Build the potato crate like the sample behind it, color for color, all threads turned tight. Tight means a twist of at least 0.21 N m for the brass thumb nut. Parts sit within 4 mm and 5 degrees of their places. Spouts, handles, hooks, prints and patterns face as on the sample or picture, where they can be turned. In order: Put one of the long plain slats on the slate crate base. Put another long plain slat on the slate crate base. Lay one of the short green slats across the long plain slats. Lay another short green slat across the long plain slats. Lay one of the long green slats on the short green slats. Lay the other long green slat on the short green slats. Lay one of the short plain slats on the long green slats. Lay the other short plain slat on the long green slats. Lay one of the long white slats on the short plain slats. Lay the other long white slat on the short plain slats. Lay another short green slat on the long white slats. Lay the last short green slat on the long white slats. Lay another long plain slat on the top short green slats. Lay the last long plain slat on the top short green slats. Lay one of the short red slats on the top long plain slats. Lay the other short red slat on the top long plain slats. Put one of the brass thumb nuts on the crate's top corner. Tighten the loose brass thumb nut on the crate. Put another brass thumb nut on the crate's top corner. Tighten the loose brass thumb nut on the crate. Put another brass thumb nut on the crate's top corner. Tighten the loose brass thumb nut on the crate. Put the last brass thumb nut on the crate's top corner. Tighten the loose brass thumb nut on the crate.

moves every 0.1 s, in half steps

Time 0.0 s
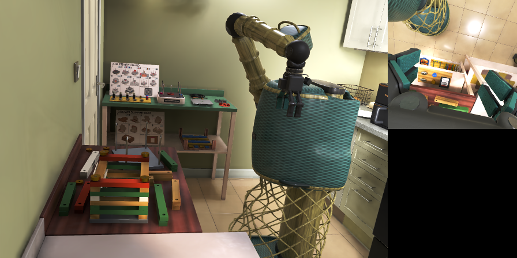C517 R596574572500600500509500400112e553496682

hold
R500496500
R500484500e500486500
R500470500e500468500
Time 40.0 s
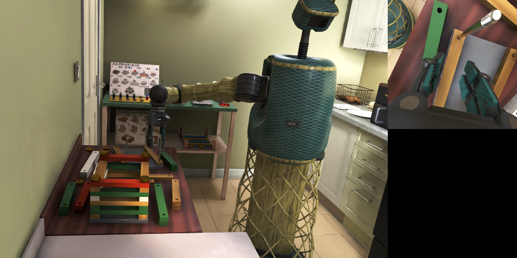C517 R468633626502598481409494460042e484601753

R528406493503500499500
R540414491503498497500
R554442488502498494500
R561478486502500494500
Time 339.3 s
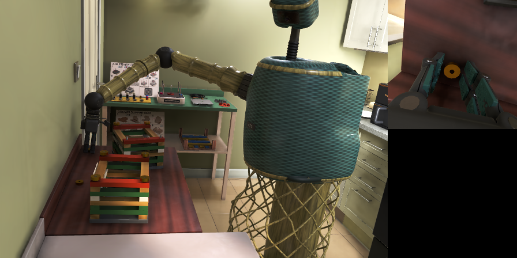C517 R387653642491600498522500402036e466545724

R501498498500500500460
R500498500500500500474
hold
hold
hold
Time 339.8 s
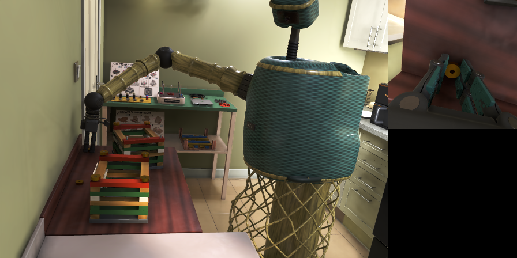C517 R387653642491600498522500402025e466545723

R503498499
hold
hold
hold
R501486498
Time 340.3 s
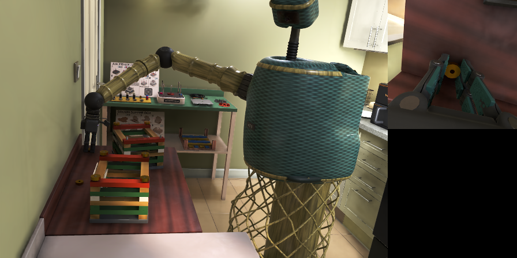C517 R387653642491600498522500402025e466545723

R501472498
R506452496
R513436488
R529426474501498498500
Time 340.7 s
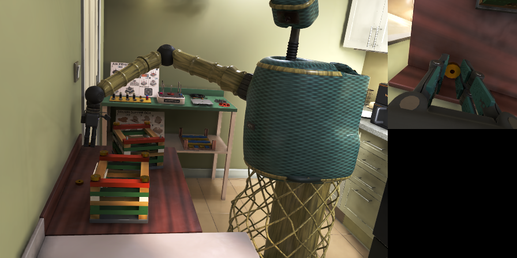C517 R388644641491600498522500402025e468542725

R543426459
R556436446
R563448440501498498500
R566454437
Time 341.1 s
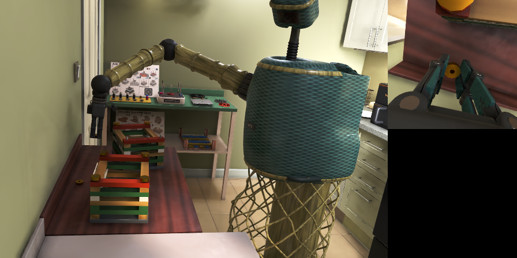C517 R399629630492600498523500403025e470534725

R567456435
R569456436501498498500
R567454435
R567454435499498497500
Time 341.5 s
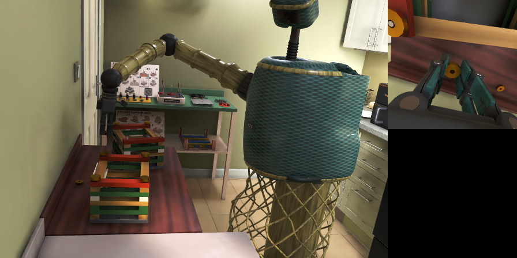C517 R414620616492600499524501403025e470527720

R569456436
R566460437500498500500
R563466440500498500500
R556478448
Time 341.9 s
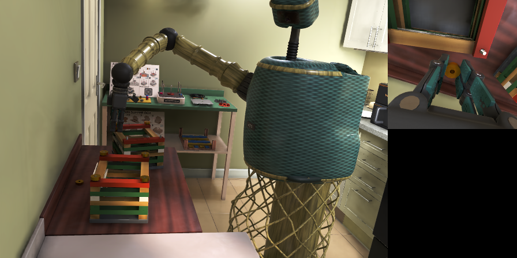C517 R428611603492600498525501403025e469520713

R545490459499498497500e493492474
R530496471e494498483
R520498480e495498485
R514498486
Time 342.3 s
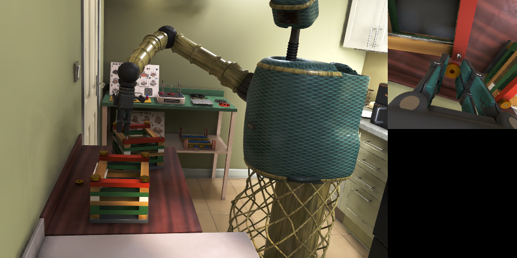C517 R435610596493600498526500403025e468518708

R510500491
hold
hold
R500498500
